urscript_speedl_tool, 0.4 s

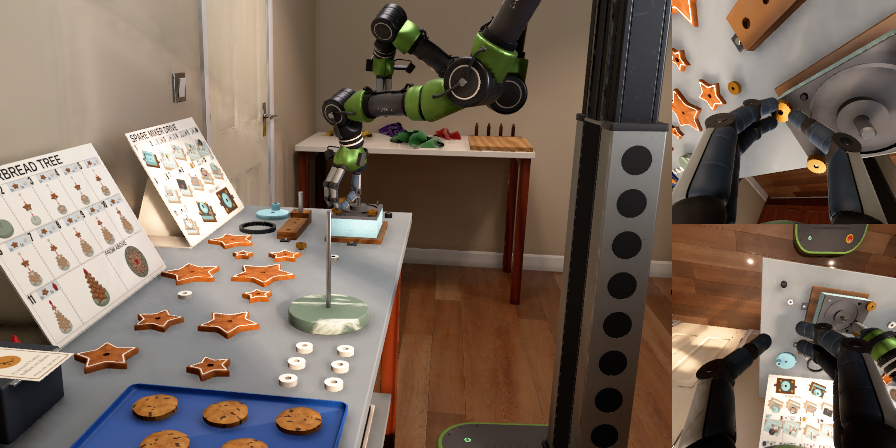R 123 152 1847, -3 100 1, 6 1 -100, 27, tips 0 -23 145, 12 21 146, -12 21 146. L 11 362 1619, -24 95 -20, 71 31 63, 11, tips 0 13 145, 12 -15 147, -12 -14 146. Base. Camera 1302, 0 25 97, 100 -1 0

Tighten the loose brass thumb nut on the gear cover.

speedl(in_tool([0.000, 0.002, -0.001, 0.00, 0.00, 0.00]), a=5) # right
rq_move(200) # right
set_thumb([0.000, 0.000, 0.000]) # right
set_index([0.000, 0.000, 0.000]) # right
set_middle([0.000, 0.000, 0.000]) # right
speedl(in_tool([-0.014, -0.007, 0.003, 0.00, 0.65, 2.08]), a=5) # left
rq_move(255) # left
set_thumb([0.000, 0.000, 0.000]) # left
set_index([0.000, 0.000, 0.000]) # left
set_middle([0.000, 0.000, 0.000]) # left
set_base([0.000, 0.000, 0.000])
